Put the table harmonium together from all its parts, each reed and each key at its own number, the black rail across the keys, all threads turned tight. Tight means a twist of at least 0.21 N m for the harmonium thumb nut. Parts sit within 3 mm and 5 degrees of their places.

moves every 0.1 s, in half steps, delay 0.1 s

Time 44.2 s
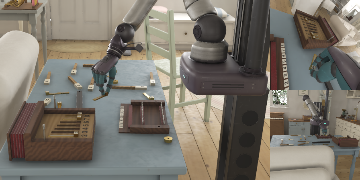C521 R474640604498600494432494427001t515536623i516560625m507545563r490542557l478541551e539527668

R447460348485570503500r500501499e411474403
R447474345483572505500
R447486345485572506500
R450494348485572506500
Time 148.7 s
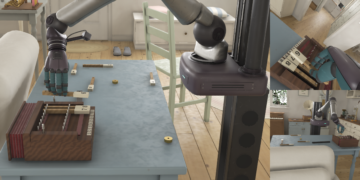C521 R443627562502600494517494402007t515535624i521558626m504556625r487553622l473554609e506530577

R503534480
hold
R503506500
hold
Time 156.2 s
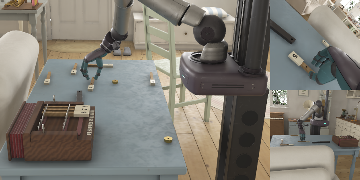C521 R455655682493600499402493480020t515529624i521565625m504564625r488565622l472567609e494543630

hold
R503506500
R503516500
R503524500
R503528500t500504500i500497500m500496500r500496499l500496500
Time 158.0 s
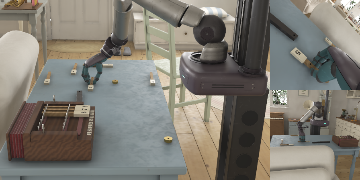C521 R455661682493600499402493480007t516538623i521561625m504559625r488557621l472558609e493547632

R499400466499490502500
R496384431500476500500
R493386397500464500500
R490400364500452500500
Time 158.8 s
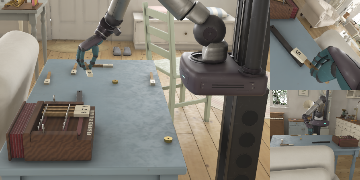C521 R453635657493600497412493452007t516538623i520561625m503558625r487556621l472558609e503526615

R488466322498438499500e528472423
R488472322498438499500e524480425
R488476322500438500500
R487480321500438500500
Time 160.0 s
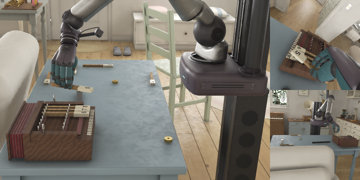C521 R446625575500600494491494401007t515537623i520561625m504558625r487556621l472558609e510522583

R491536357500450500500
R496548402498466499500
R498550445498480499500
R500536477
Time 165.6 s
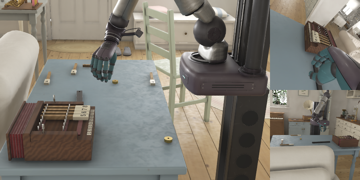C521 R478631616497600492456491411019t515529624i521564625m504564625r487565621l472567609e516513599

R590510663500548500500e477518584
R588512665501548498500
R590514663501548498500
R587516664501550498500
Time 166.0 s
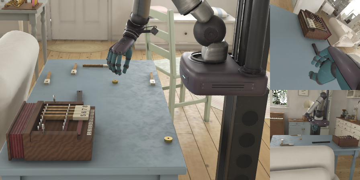C521 R491633641495600493435491425019t515529624i521564625m504564625r487565621l472567609e513515612

R587518664503550500500
R588522662503548500500
R588526662503548500500
R589532661501548498500
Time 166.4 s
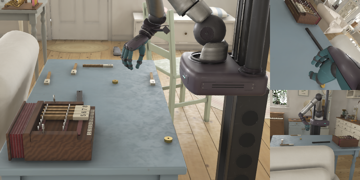C521 R504636666494600495418492444019t515529624i521564625m504564625r487565621l472567609e511521629

R588540659501548498500
R584548654500546500500
R577564641500542500500
R566576619502536501500
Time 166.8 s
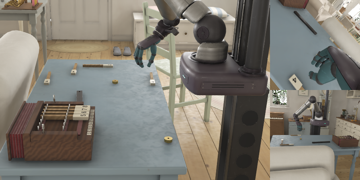C521 R517642691493600497406493466019t515529624i521564625m504564625r487565621l472567609e512530649

R546576583503524500500
R528566548503514500500
R512544520
hold
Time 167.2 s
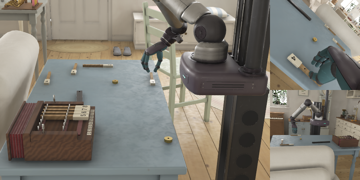C521 R524653704493600498403493478019t515529624i521564625m504564625r487565621l472567609e516542664

hold
hold
hold
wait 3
R501498496
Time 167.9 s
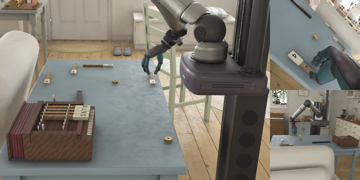C521 R524655704493600499403493479019t515529624i521564625m504564625r487565621l472567609e516544665

hold
hold
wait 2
R502508497500502500500
R502516497
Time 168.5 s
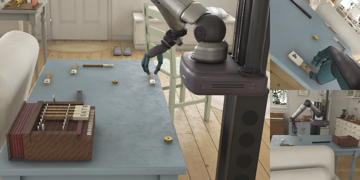C521 R524655704493600499403493479019t515529624i521564625m504564625r487565621l472567609e516544665

R502526497
R502528497t500504500i500497500m500497500r500496500l501496500
R501524498t500504499i500498499m500498499
R501520498t500503500i500497500m500497500
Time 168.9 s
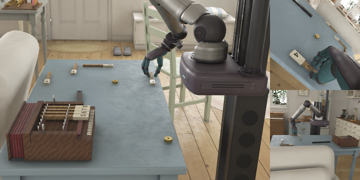C521 R524658704493600498402493479016t515531624i521562625m504563625r487563621l472565610e516546666

R501512498t500504499i500497499m500499499
Rt500502501i500497501m500496501r500496500l500495500
Rt500503500i500496500m500496500
Rt500497500i500501500m500496500r500496500l500494500
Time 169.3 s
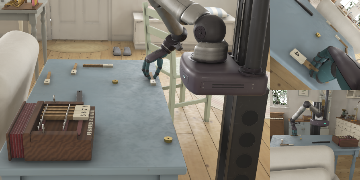C521 R524660704493600499402493480011t515534624i521560625m504560625r487560621l473562610e516548667

R501502498t500497500m500494500r500496500l500494500
Rt500503500i500497500m500499500r500495500l500497500
Rt501511498i499493499m500499499
Rt501517495i499490497m500499498
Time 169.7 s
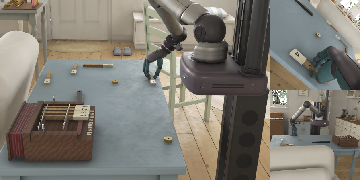C521 R524660704493600499402493480010t515533624i521559626m504556626r487554621l473555610e516548667

Rt501518494i499491497m500497498r501498499
R500498497t501518494i500490496m500496498r501497499l500499500
R500486497t501517494
R499466494r500498499
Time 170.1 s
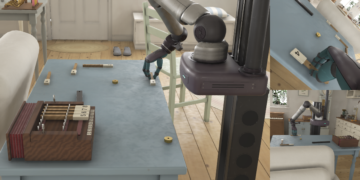C521 R524661704493600499402493480007t515536624i521559626m504557625r488554621l473555610e516548667

R494434482500496500500r500497499
R483406463500490500500e489430440
R466396430500480500500e480416413
R450398396500470500500
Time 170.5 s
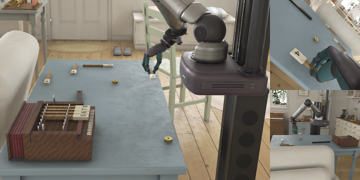C521 R523651701493600499403493477007t516536624i522559625m504557625r487553622l473554610e515542663

R437416368500464500500
R429430354500460500500
R427446345497456500500
R425456343497454500500
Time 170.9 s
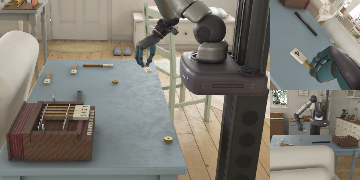C521 R513638682494600498409494460007t516536624i522559625m504556625r487553622l473554610e512529646

R423466339497454500500
R423472339500454500500
R422476338500454500500
R423478339500454500500
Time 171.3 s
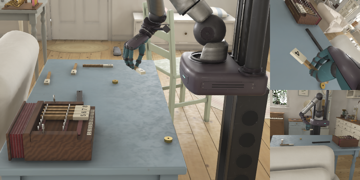C521 R501633658495600496421493439007t516536624i522559625m504556625r487553622l473554610e512519626

R423482339499454502500
R423484339499454502500
R422486338499454502500e525482407
R422488338499454502500
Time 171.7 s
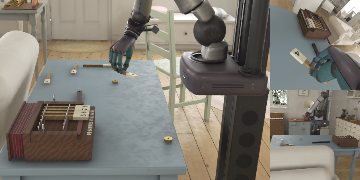C521 R489630634496600495438493422007t516536624i522559625m504556625r487553622l473554610e516512610

R422490338500454500500
R422492338500454500500
R422494338499454502500
R423494336499454502500
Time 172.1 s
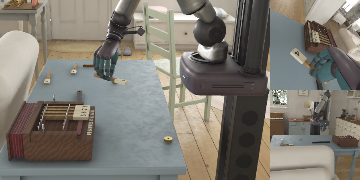C521 R478629613497600494456494410007t516536624i522559625m504556625r487553622l473554610e519511597

R422496338499454502500t500516494m501496499r501496498
R422496338499454502500
R422498338497454500500
R422500338497454500500
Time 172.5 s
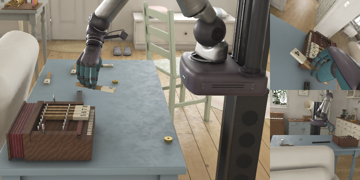C521 R464629585499600494482494402007t516535624i522558625m504556625r488553621l473554610e518514588

R422502338499454502500
R423506339500456500500
R427510347500458500500
R435516364500462500500
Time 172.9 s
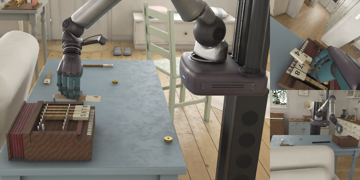C521 R452629560501600494506493400007t516535624i522558625m504556625r488553621l473554610e513522579

R451522397499470502500
R471526434
R486522466499490502500
hold
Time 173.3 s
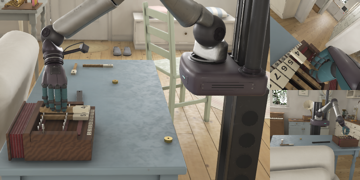C521 R444633544502600494521494402007t516535624i522558625m504556625r488553621l473554610e507532572

hold
hold
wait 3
R502498504
R502498507
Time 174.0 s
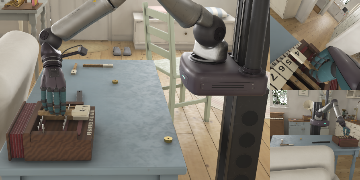C521 R444634543502600494522493403007t516535624i522558625m504556625r488553621l473554610e505534571

hold
hold
hold
R503498502
hold
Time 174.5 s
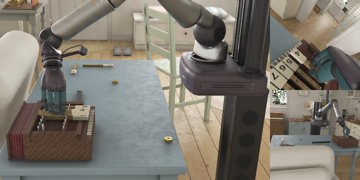C521 R444634544502600494522493403007t516535624i522558625m504556625r488553621l473554610e505534571

hold
R503500500
R503500500502502501500
hold
R504502501
hold
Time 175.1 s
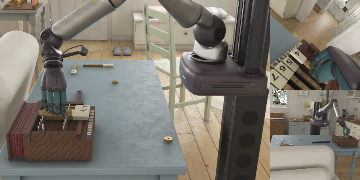C521 R444634543501600494522494403007t516535624i522558625m504556625r488553621l473554610e506534571

R502504501
R502508501
R502510501
R502512501
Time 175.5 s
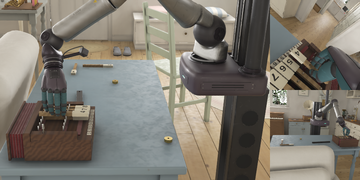C521 R444635543501600494522494403007t516535624i522558625m504556625r488553621l473554610e506534571

R502512501
R502514501
R502514501
R502512504
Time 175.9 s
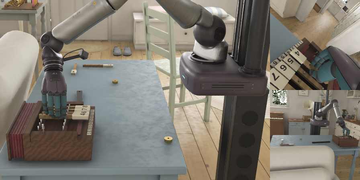C521 R444637543501600494522494403007t516535624i522558625m504556625r488553621l473554610e505535571

R502508504
hold
hold
R502500501
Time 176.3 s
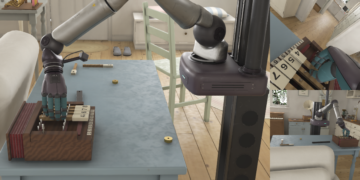C521 R444639544501600494522494403007t516535624i522558625m504556625r488553621l473554610e504536571

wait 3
Rt499512496i499492498m500498499r500498499
R503496502t500504499i500497499m500499500r500499500
R503494502t500499500i500501500m500501500r500501500l500501500
R503490502t500497500i500503500m500503500r500503500l500504500
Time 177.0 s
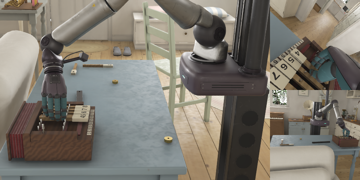C521 R444639543501600494522494403007t516535624i522559626m504557626r487553621l473554610e504537571

R503478502t500497500i500503500m500503500r500504500
R502462501
R502430501m500503500r500505500l500505500
R502406501r500505500l500507500
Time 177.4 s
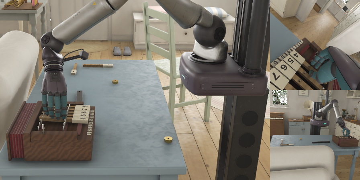C521 R444637543501600494522494403014t516532624i522562626m504560626r487557622l472558610e505535571

R500404503
R500420503i499500500
R502448501t499500500r500501500
hold
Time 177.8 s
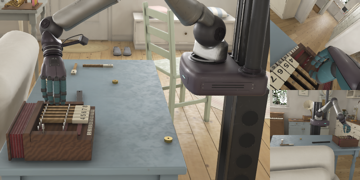C521 R444624544501600494522494403015t516532624i522563626m504562626r487562622l472564610e510529572

hold
hold
hold
hold
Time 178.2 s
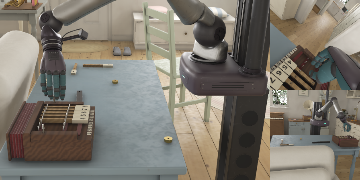C521 R444621543501600494522494403015t515532624i521563626m504562626r487562622l472564610e511528572

B501496500
B503484500
B506467499
R500498510499500502500 B509454499
B510449499
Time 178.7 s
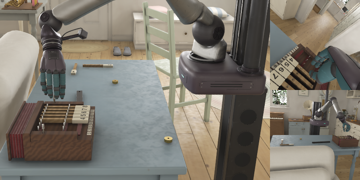C521 R443621548501600495522495403015t515532624i521563626m504562626r487562622l472564610e509528578

B509454499
B507467499
B503485500
hold
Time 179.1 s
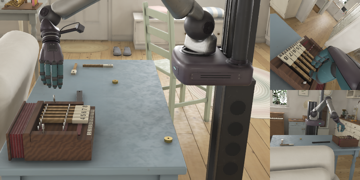C521 R438621569501600494521494402015t515532624i521563626m504562626r487562622l472564610e505527597

hold
hold
hold
hold
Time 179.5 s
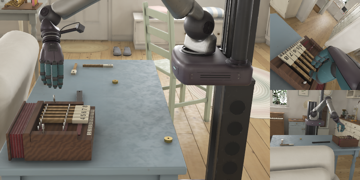C521 R438621568500600494522494403015t515532624i521563626m504562626r487562622l472564610e505527597

hold
hold
hold
R500490510500502500500t500498500i500502500m500502500r500502500l500502500
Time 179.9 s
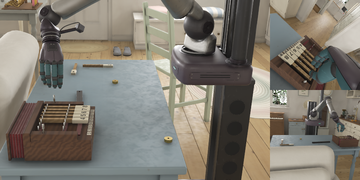C521 R438621569500600494521494402015t515532624i521563626m504562626r487562622l472564610e505527597

R496482525500508500500
R485480560500520500500r500502500
R477482597500532500500
R465488633500544500500
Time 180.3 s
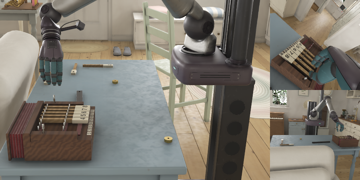C521 R437619573500600494516494402019t515530624i521564626m504564626r487565622l472566610e505526598

R459492657498550499500
R457496670500554500500
R454498673499556502500
R456500674500558500500
